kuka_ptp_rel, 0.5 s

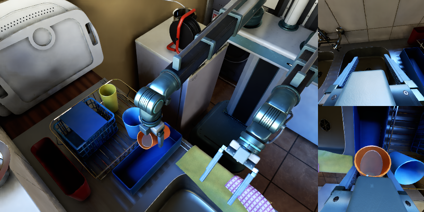R joints -5 167 171 0 -93 6, 774 -106 1014, -6 0 -100, -1 -100 0, 63. L joints 0 55 103 0 -34 0, 808 170 1118, 83 0 -56, 0 -100 0, 80. Torso joints 764. Camera 1053 169 1740, -45 -40 -80, -68 74 1

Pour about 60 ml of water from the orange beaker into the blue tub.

R: PTP_REL {A1 0.22, A2 15.2, A3 15.1, A4 0.63, A5 -7.94, A6 -0.14}
R: GRIP(53.6)
